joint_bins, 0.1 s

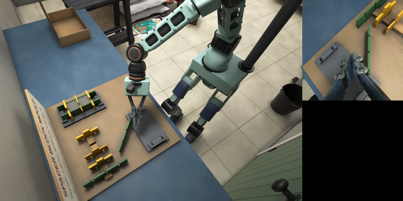R joints -5 28 -27 106 61 50 73, 591 -23 128, 39 40 -83, 73 -68 1, 3. Torso joints 306. Camera 799 233 798, -40 -36 -84, -72 69 5

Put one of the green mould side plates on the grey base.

124 129 125 127 127 121 140 50 128
